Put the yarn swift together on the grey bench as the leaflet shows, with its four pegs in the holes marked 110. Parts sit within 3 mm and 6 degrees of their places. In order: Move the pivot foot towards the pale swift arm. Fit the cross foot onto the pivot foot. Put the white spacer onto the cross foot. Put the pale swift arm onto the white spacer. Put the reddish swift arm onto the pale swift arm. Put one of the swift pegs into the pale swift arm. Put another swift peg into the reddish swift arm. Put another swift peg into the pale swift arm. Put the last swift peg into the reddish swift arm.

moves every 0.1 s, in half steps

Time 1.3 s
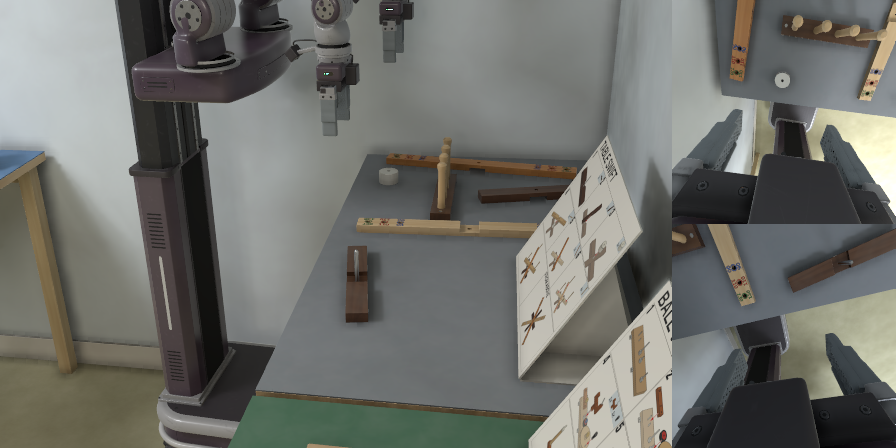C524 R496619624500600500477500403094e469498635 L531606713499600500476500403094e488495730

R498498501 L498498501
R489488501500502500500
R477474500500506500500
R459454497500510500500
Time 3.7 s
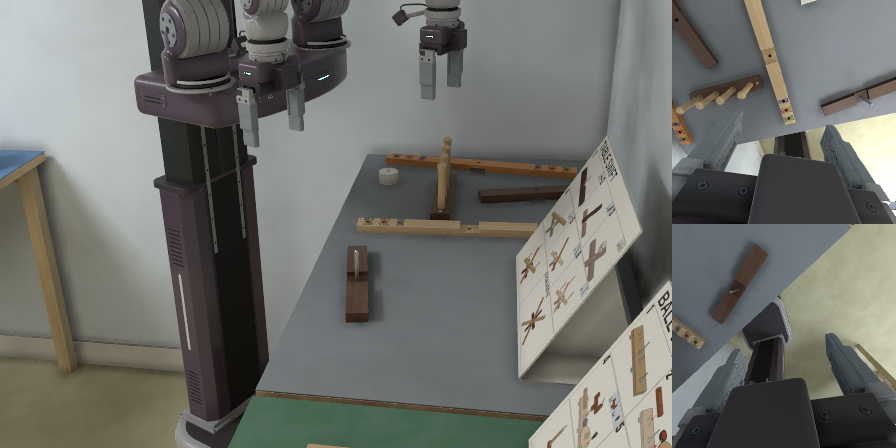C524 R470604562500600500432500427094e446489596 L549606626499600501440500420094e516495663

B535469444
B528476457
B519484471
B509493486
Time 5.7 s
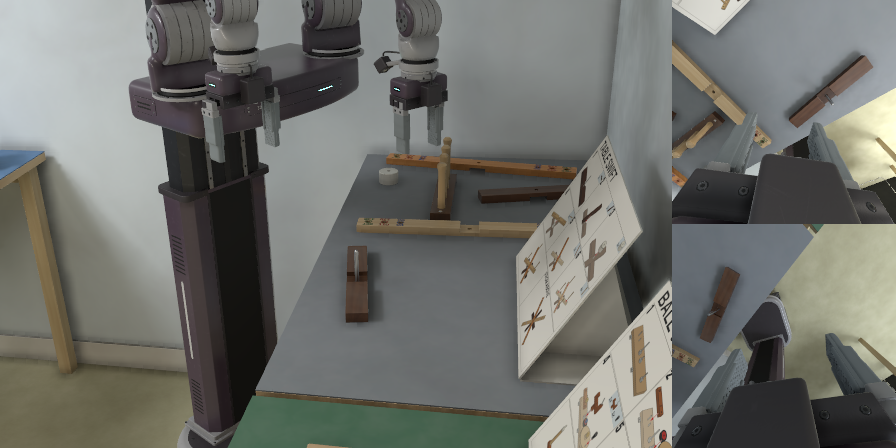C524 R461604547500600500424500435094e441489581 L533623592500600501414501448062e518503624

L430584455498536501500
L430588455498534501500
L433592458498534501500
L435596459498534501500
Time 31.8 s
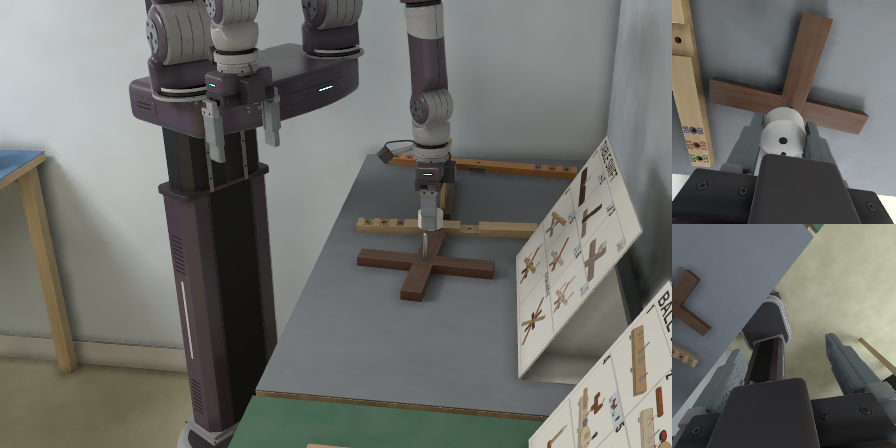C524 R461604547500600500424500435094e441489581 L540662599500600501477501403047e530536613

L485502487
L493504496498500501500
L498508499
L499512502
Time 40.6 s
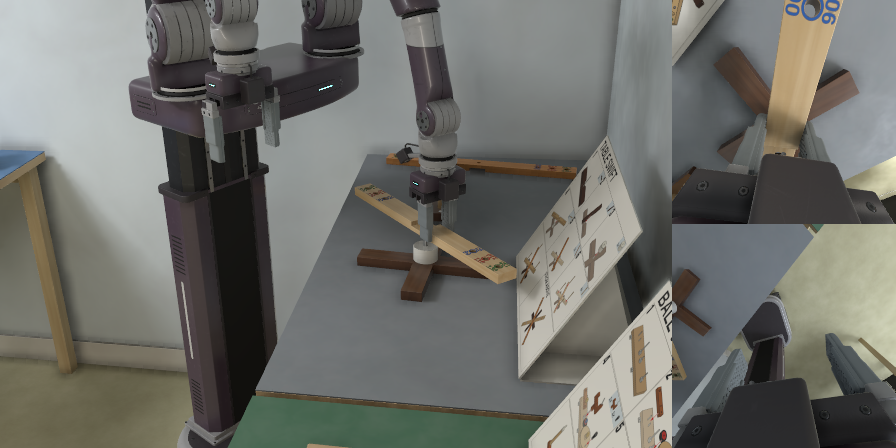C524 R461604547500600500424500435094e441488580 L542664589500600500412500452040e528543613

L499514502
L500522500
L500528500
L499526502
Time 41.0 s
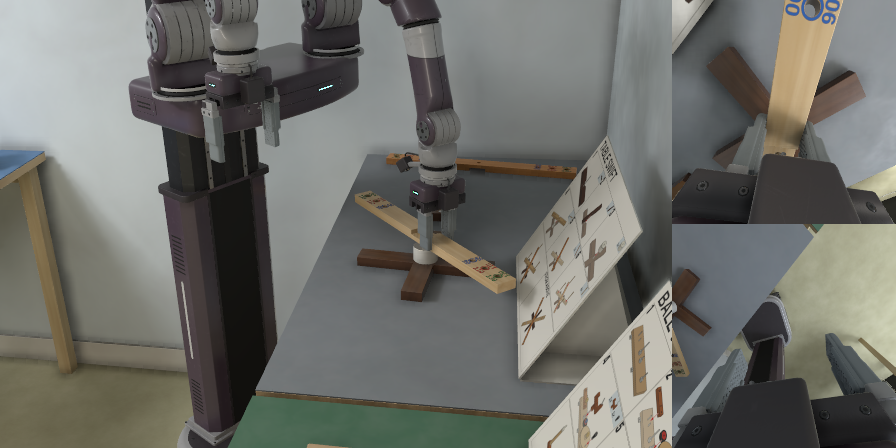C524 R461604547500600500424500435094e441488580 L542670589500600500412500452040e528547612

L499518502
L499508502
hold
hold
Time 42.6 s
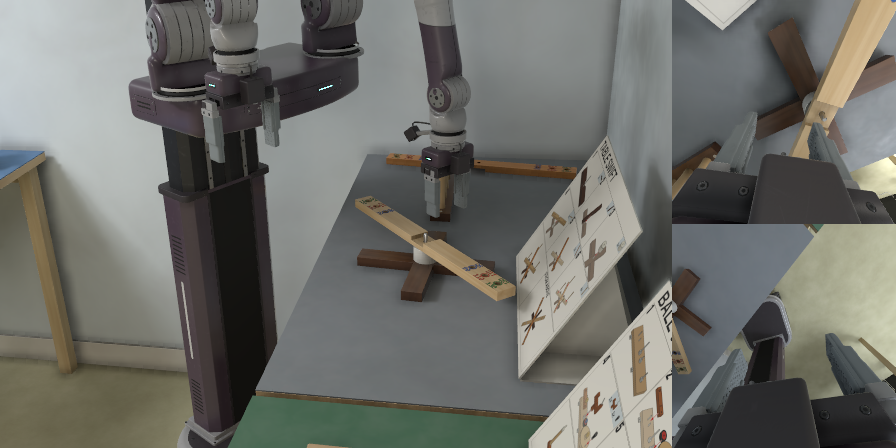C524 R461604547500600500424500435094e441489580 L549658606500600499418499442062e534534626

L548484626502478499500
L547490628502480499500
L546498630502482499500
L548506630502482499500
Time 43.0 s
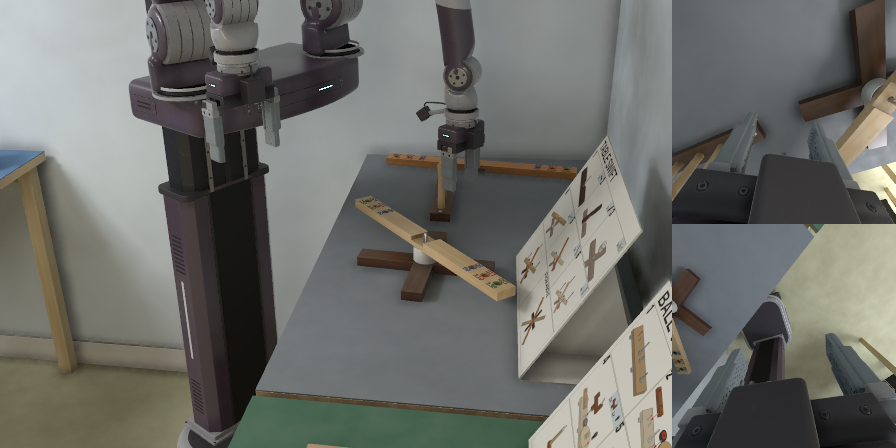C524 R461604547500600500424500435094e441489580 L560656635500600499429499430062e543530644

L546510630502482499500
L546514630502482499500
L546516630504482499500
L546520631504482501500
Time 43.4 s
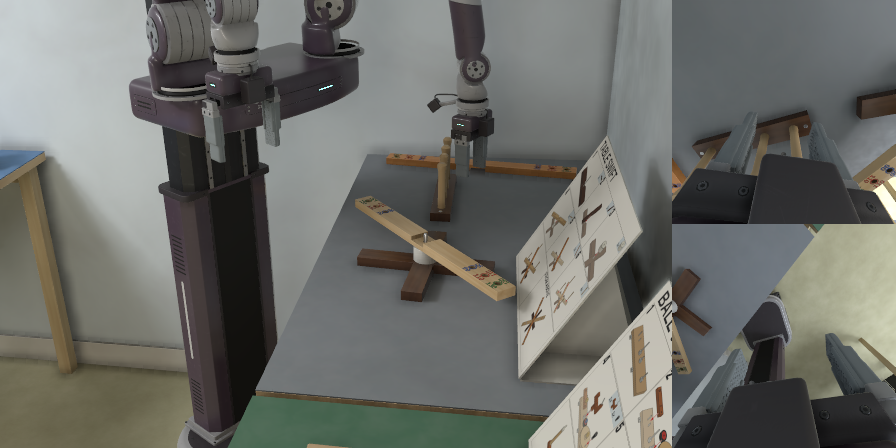C524 R461604548500600500424500435094e441489580 L570659661500600499439499421062e551534663

L546520630502482499500
L544522629502482499500
L543522628504482499500
L543522628504482499500
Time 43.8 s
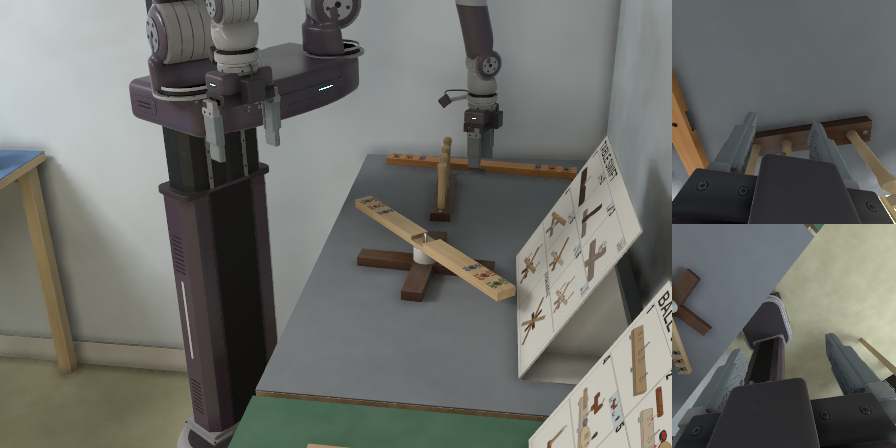C524 R461604548500600500424500435094e441489580 L579663687499600499449499414062e555540681

L544524629502484499500
L543526627502484499500
L542526624504482499500
L542528622504482499500
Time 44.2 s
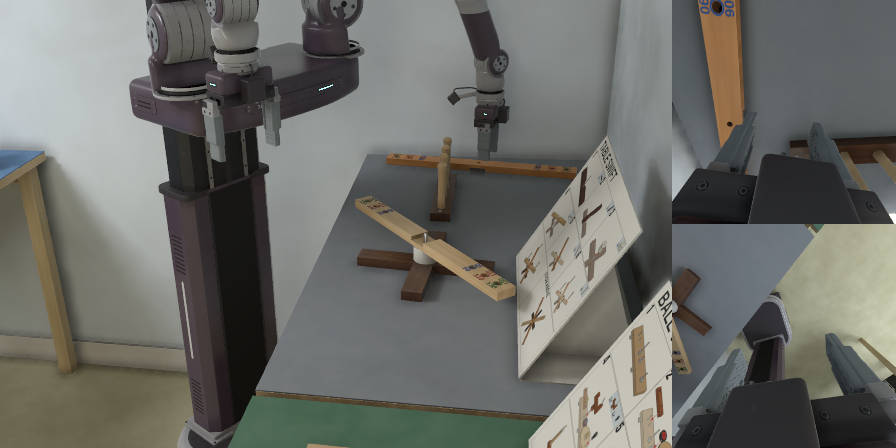C524 R461604548500600500424500435094e441489580 L587668710500600499459499409062e557551697

L536528606502486499500
L525528580502490499500
L514520547502494499500
L505510520
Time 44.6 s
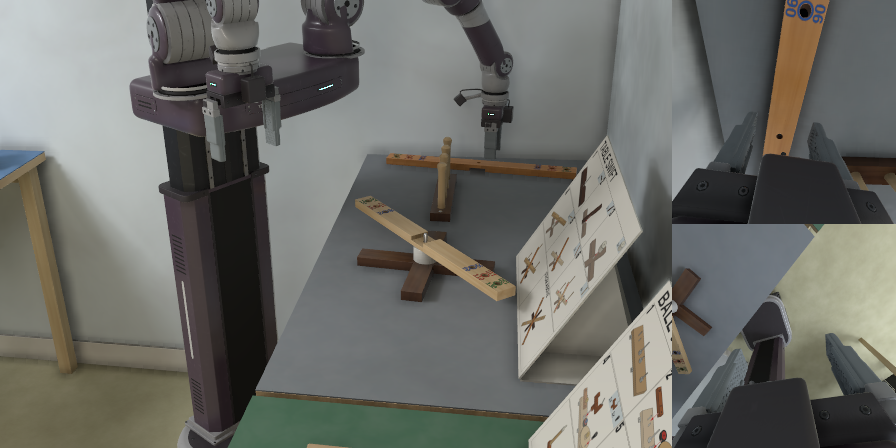C524 R461604548500600500424500435094e441489580 L594675730499600499467499406062e557564706

hold
hold
hold
L500498500
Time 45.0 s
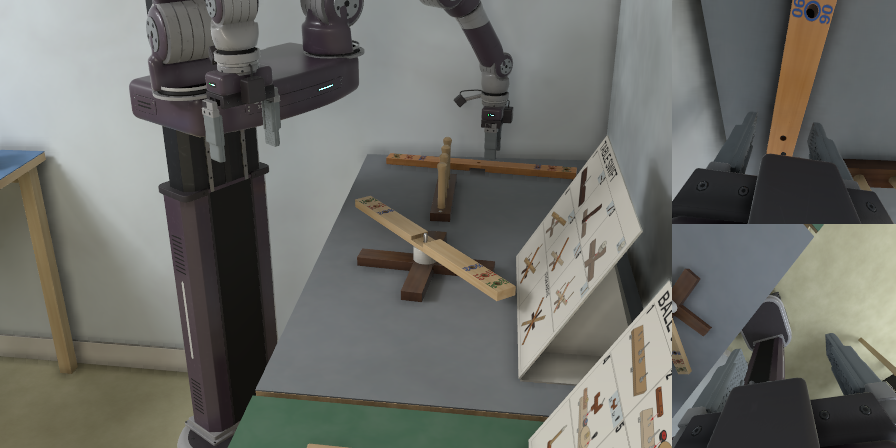C524 R461604548500600500424500435094e441489580 L594675730500600500468500405062e557564706

hold
L501498498
hold
hold
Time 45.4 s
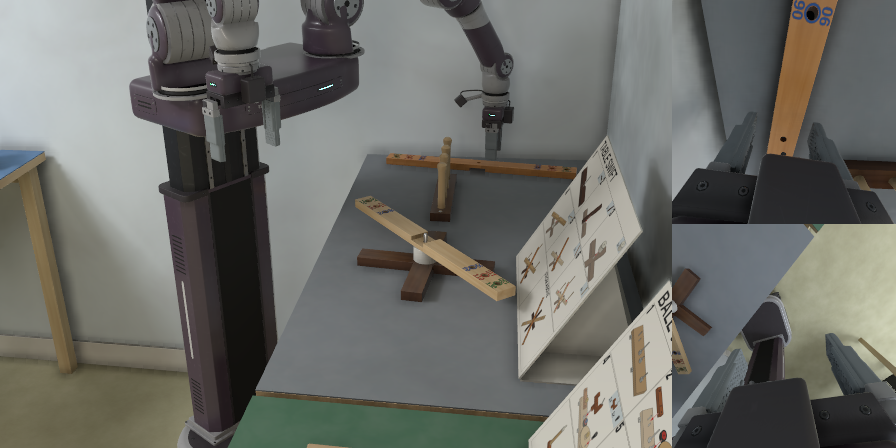C524 R461604548500600500424500435094e441489580 L595675730500600500468500405062e557564706

hold
L499508496
L501520490
L501528490
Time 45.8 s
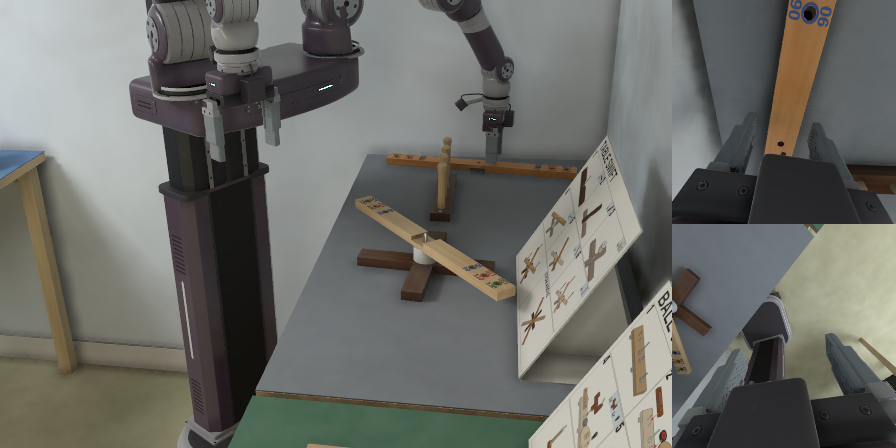C524 R461604548500600500424500435094e441489580 L595678729500600500468500405062e557566705

L502530494
L499528498
L498524499
L498514499
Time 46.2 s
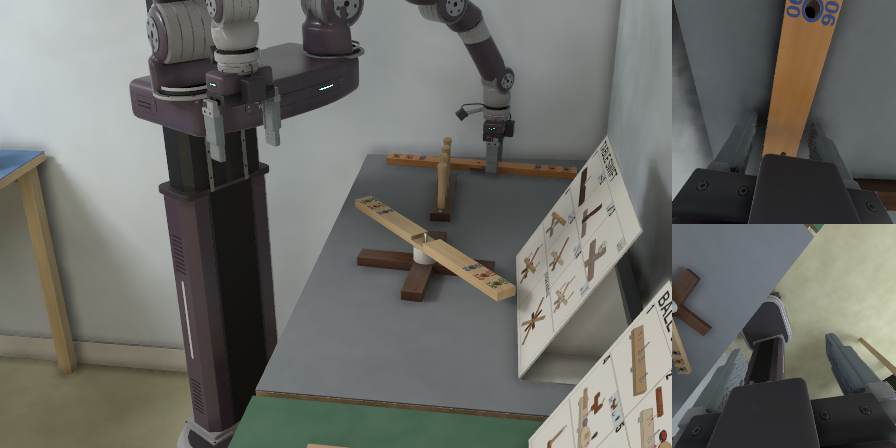C524 R461604548500600500424500435094e441489580 L595684729499600500468500405062e558572705

hold
hold
hold
hold
L498498499501500498460
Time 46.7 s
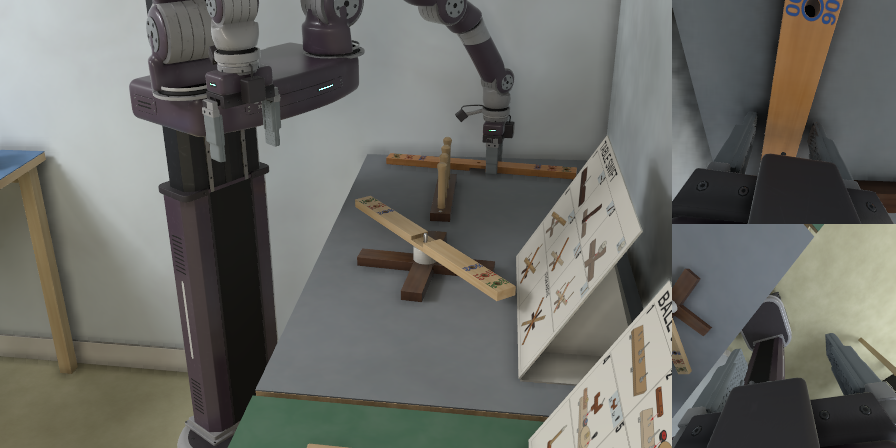C524 R461604548500600500424500435094e441489580 L595685729500600500468500405057e558573705

L498498499500500500460
L498498499500500500460
hold
L498496499
L498484499
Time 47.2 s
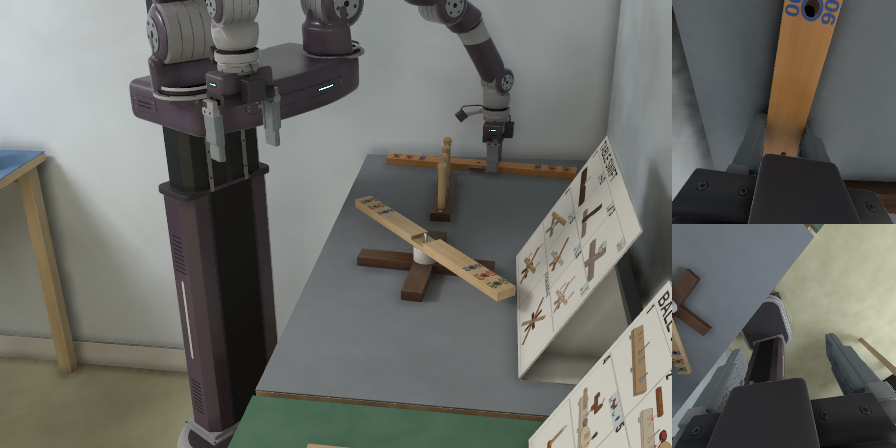C524 R461604548500600500424500435094e441489580 L595685729500600500468500405040e558573705

L497466497
L489440487
L482414474500498500500
L470394458499496502500
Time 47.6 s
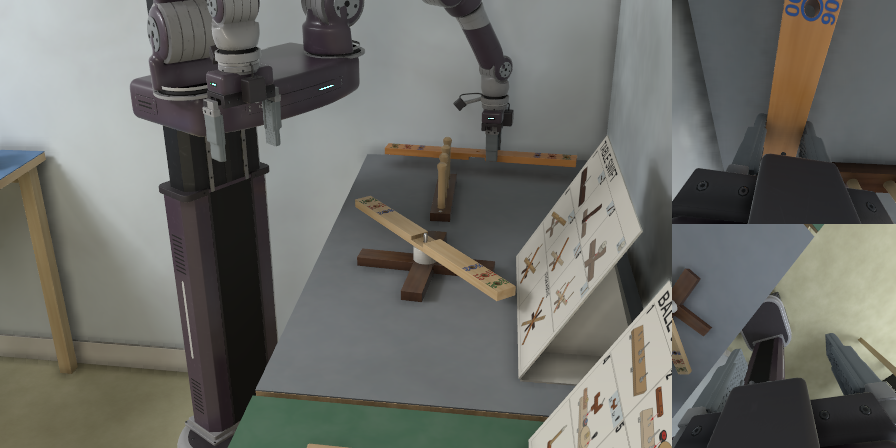C524 R461604548500600500424500435094e441489580 L594674726501600500468501405040e557560704

L461386441499494502500
L452388426499492502500
L449398417497490503500
L446418406497488503500e457412438
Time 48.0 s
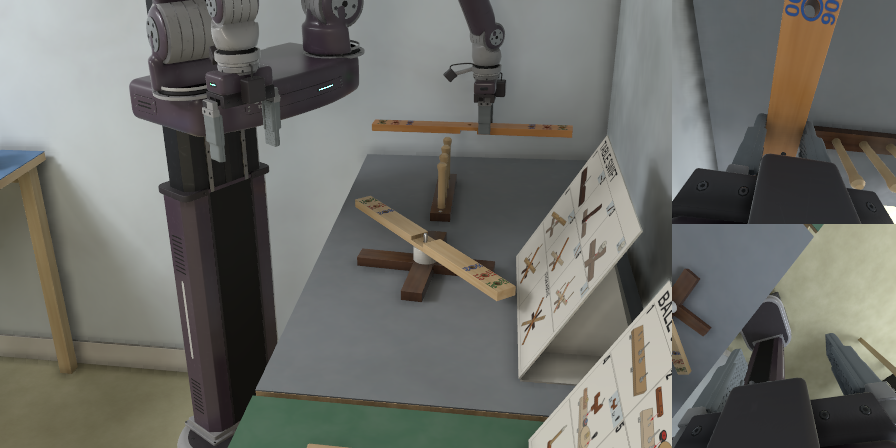C524 R461604548500600500424500435094e441489580 L585651712502600501474501403040e551535694

L443436392497484503500
L442460384499480504500
L441478379499478504500
L441494379498478501500
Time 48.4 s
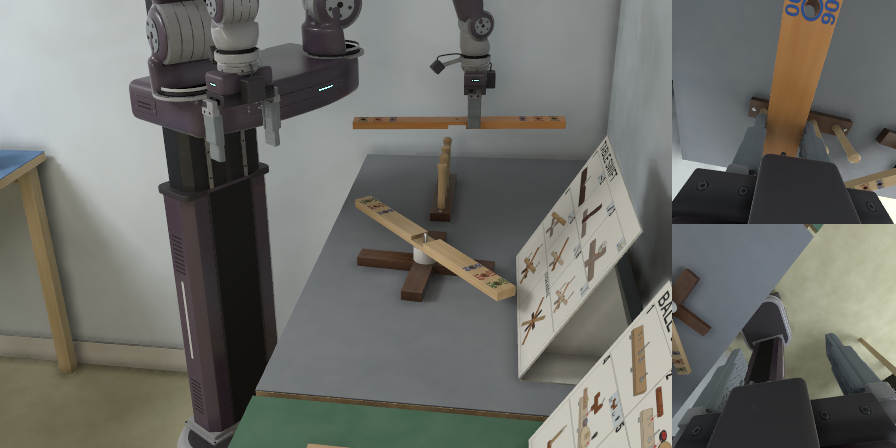C524 R461604548500600500424500435094e441489581 L576642692501600501486501401040e543522680

L443504378498478501500
L443512378497476503500
L447516379497476503500
L447522379496476501500
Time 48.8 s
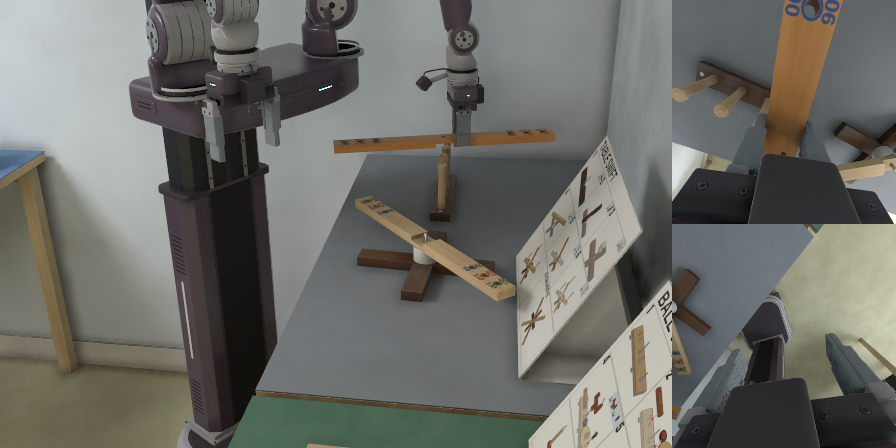C524 R461604548500600500424500435094e441489581 L564644667500600501505501400040e540521664

L445524378496478501500
L445526380498478501500
L446528381498476501500
L447530379498476501500
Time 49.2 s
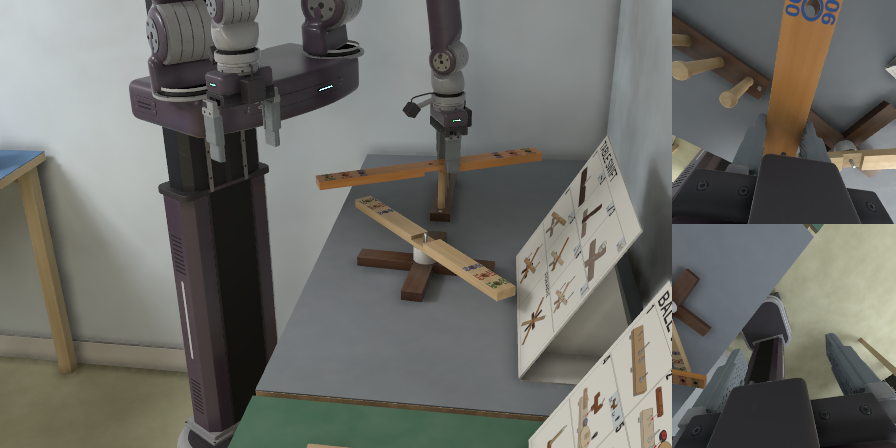C524 R461604548500600500424500435094e441489581 L553650639501600501526501403040e537525646

L445530380497476503500
L445532380497476503500
Re500498500 L447532385496478501500e462540423
L456530406496482501500
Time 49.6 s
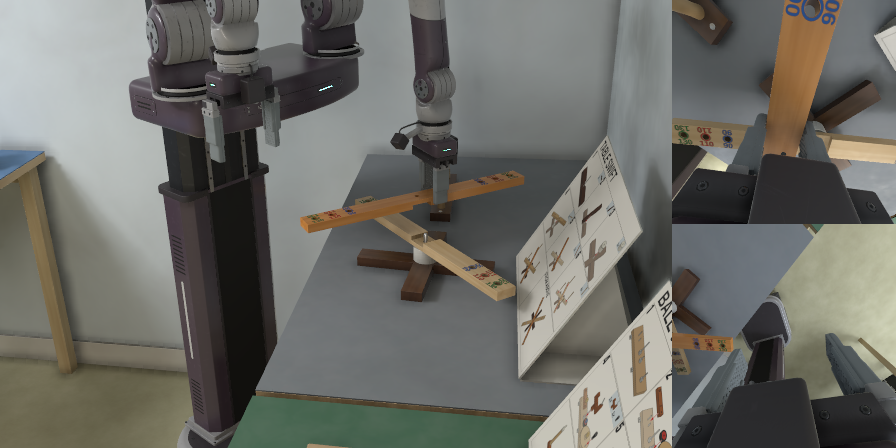C524 R461604547500600500424500435094e441489581 L543658615501600501543501410040e531532628

L465526432498488501500
L481518463498494501500
L493510488
hold
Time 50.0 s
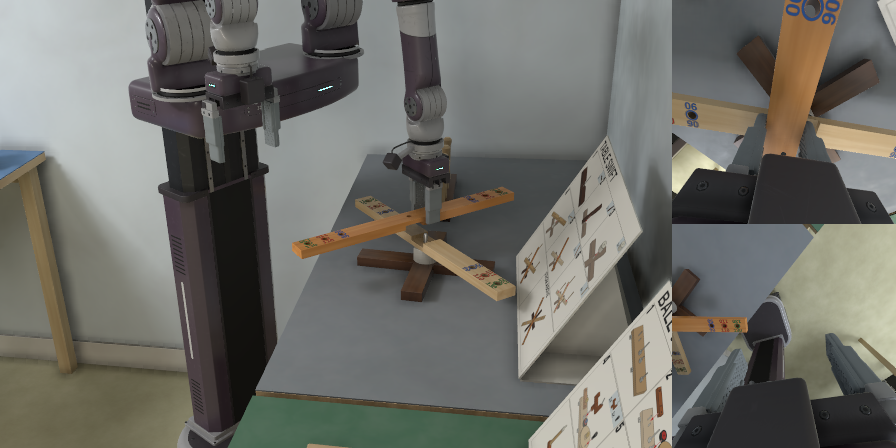C524 R461604547500600500424500435094e441489581 L539662606501600500548500412040e527537622

hold
hold
hold
L512500493
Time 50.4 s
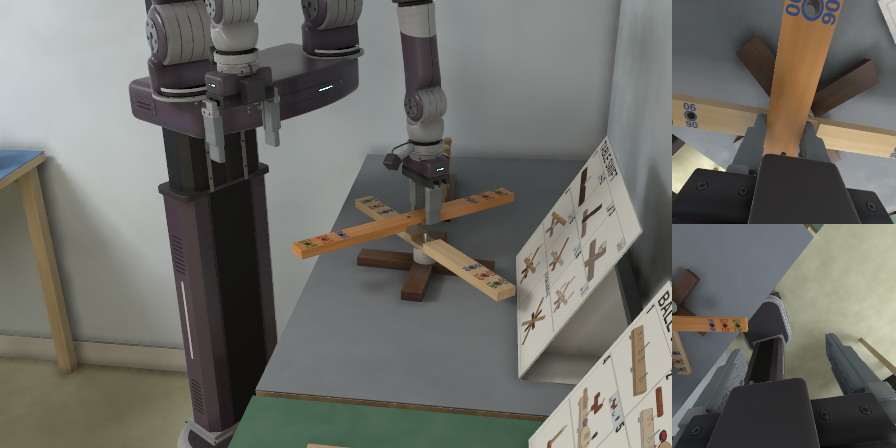C524 R461604547500600500424500435094e441489580 L539662606501600500548500412040e527537622

L525504486
L532506484499498502500
L531506486
L524506488
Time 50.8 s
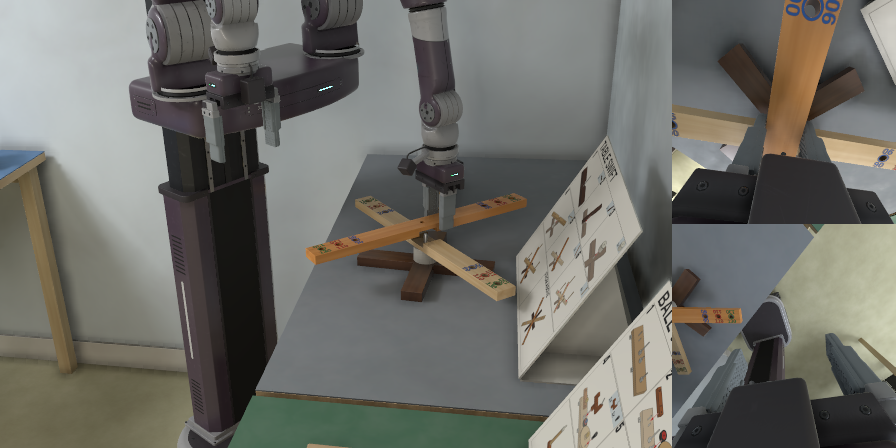C524 R461604547500600500424500435094e441489581 L546664602499600500549501413040e531540621

L512508493
L502510499
L500510500
L498512501
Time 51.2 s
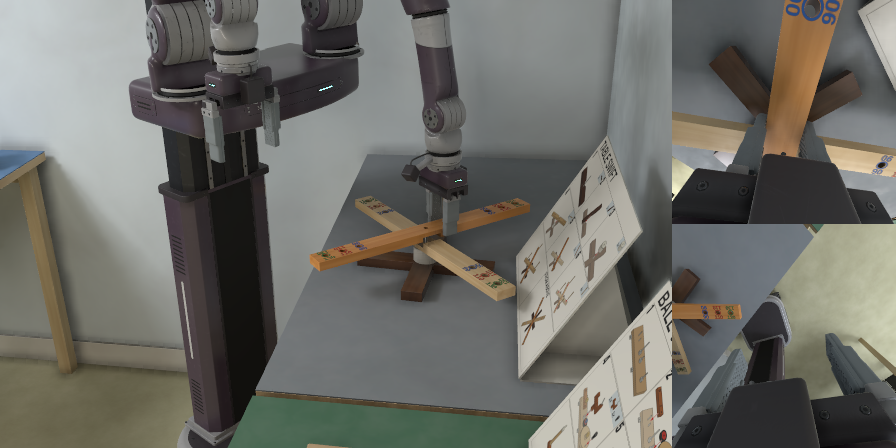C524 R461604547500600500424500435094e441489581 L546667602500600500549500413040e532543620

L499512502
L499510502
L500508500
L500512500
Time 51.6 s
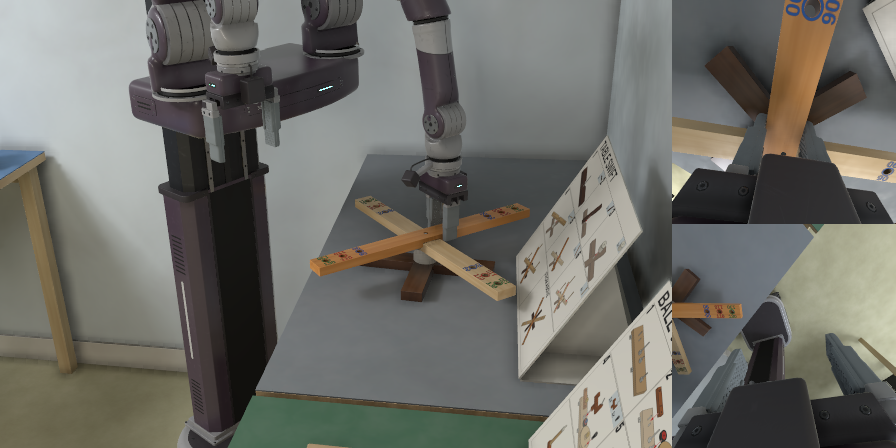C524 R461604547500600500424500435094e441489581 L546670602500600500549500413040e533545619

L500518500
L499514502
hold
hold
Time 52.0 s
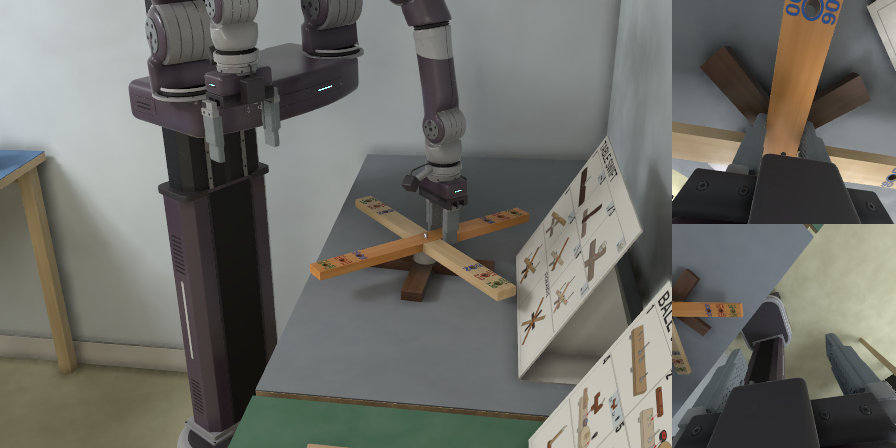C524 R461604547500600500424500435094e441489580 L546672602500600500549500413040e534548619

L499502502500500500522
hold
hold
L498500501
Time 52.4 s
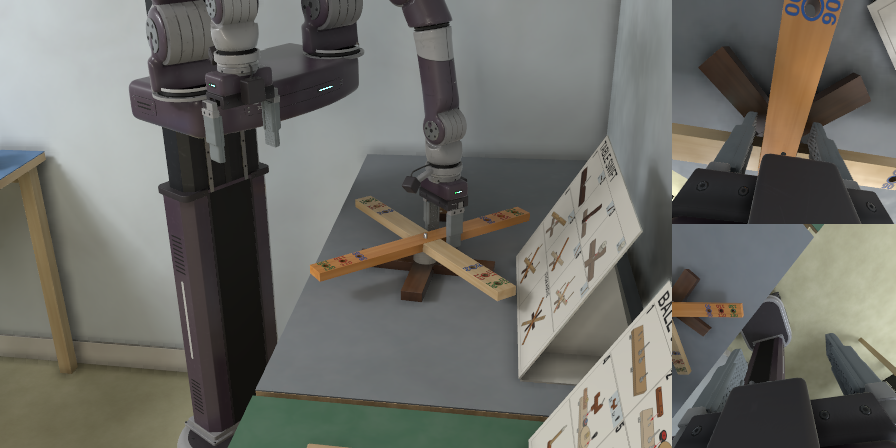C524 R461604547500600500424500435094e441489580 L547672602500600500549500413062e534548618

L498490501
L498472501
L500452521
L503438555
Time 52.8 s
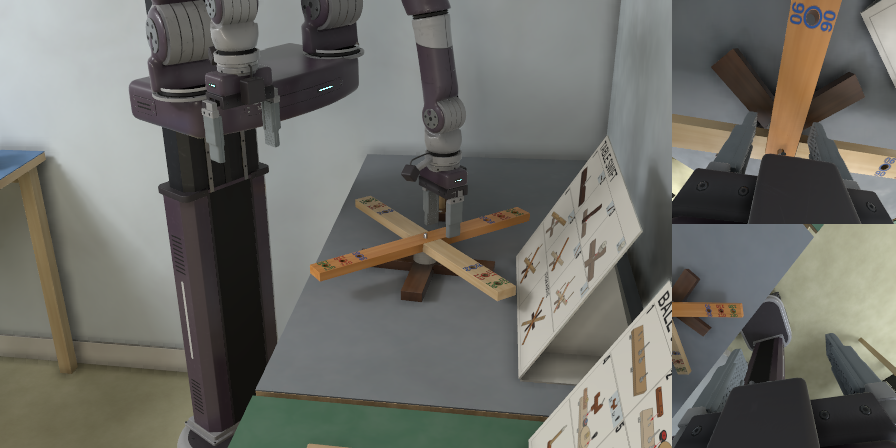C524 R461604547500600500424500435094e441489581 L547666604500600500548500413062e533543620

L505434591500498500500
L508440619500496500500
L509450636
L512456643502496499500
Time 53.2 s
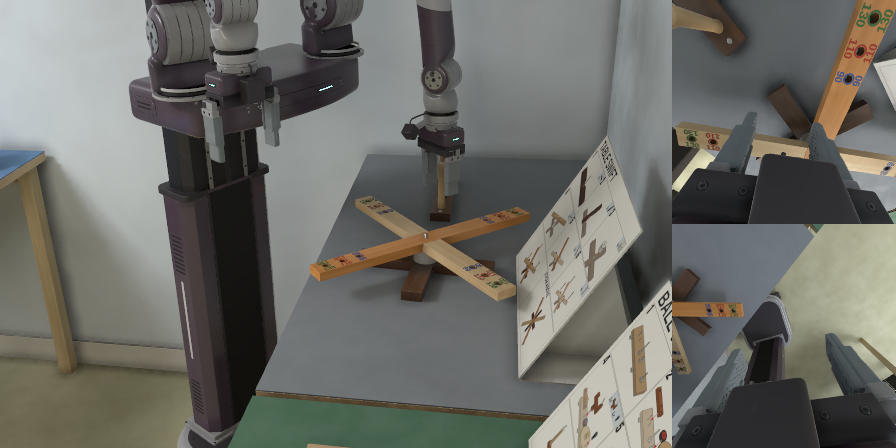C524 R461604548500600500424500435094e441489580 L548654628500600499550499413062e535529636

L513460645
L515466646504498501500e510466603
L519474647
L523480648504498501500
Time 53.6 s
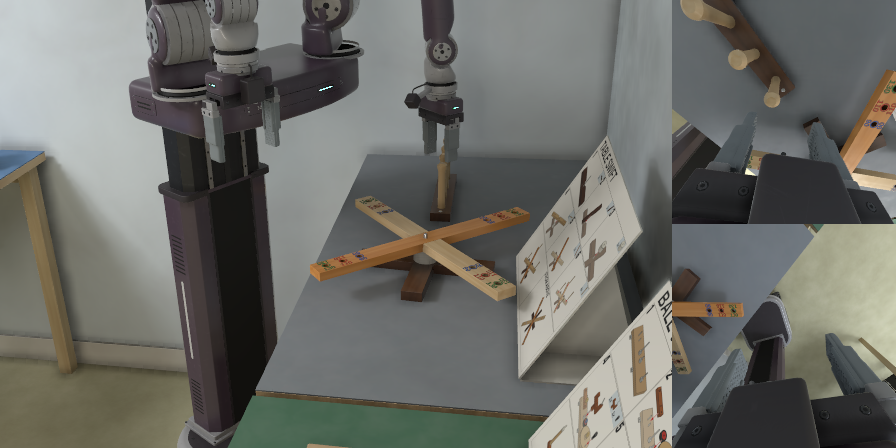C524 R461604547500600500424500435094e441489580 L552647658500600499553499415062e537521658

L524486648
L526490649
L529494647
L529500646
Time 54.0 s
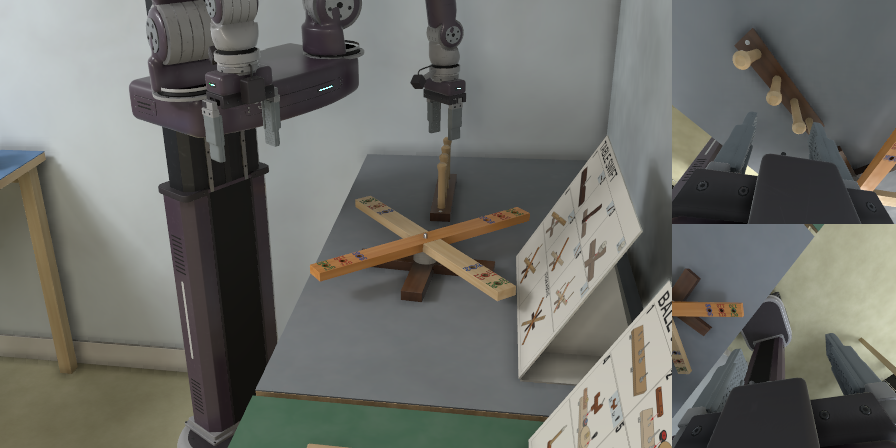C524 R461604548500600500424500435094e441489580 L557645684500600498552498415062e538521679

L526506628
L518512597
L510514559
L503508526
